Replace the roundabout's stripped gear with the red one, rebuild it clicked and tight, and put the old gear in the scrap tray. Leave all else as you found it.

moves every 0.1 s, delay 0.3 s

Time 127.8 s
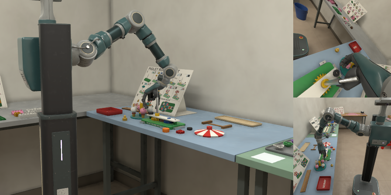C509 R510591729500600500409500541043t515518624i523576625m506576625r490540566l479539560e483478719

R499500499500499500500e488518519
Re489520518
Re488521518
R499500499e488522517
Re489522515
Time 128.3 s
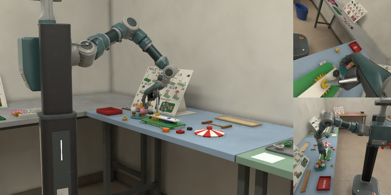C509 R510590729500600500409500541043t515518624i523576625m506576625r490540566l479539560e476486729

hold
Re499508503
hold
hold
R499507499t500501500i500499500m500498500
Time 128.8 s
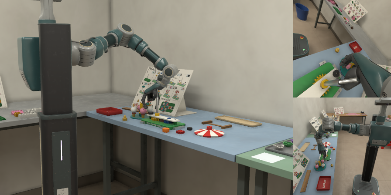C509 R510591729500600500409500541043t515518624i523576625m506576625r490540566l479539560e470493736

R500514499t500505500i500495500m500495500
R500516499m500495500
R500513499t500505500i500495500m500495500
R500507498t500504500i500495500m500495500
R499502498t500504500i500495500m500495500
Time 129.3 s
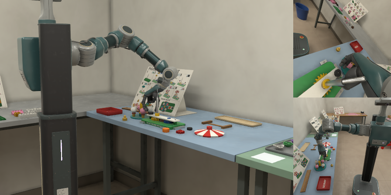C509 R510595729500600500409500541036t515521624i523572625m506572625r490540566l479539560e472496735

Rt500504500i500495500m500494500
Rt500505500i501500500m500494500
Rt500505500i500501500m500494500
Rt500501500i500498500m500499500
R500500499500497500500t501509498i499493499m500495498r500500499l500501499
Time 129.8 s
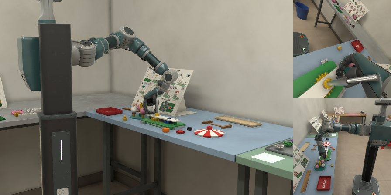C509 R510597729500600500409500541024t515526625i524567626m506564626r490540566l479539560e473497735

R500500499500493500500t501517494i499490497m499491495r500500497l500500497
R500500499500485500500t502522492i499489496m499488494
R499500499500476500500t501518494i499492497m499490495r500500497l501500497
R499500499500464500500t500513496i499493498m500493497r500500497
R499499498500455500500t499513496r500500497l501501498
